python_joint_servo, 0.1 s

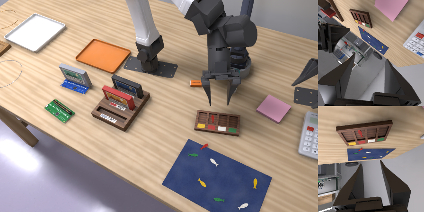R joints 72 -8 124 34 124 47, 225 -14 100, 67 23 -71, -29 96 4, 45. L joints -4 -67 144 59 50 5, 179 195 147, 57 -61 -55, 33 79 -53, 75. Camera 683 39 717, -52 -28 -81, -34 94 -10
right.servo_j([1.259, -0.144, 2.158, 0.588, 2.169, 0.815])
right.gripper.move(0.045)
left.servo_j([-0.066, -1.166, 2.511, 1.026, 0.872, 0.094])
left.gripper.move(0.075)

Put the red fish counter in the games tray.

right.servo_j([1.259, -0.157, 2.119, 0.655, 2.169, 0.815])
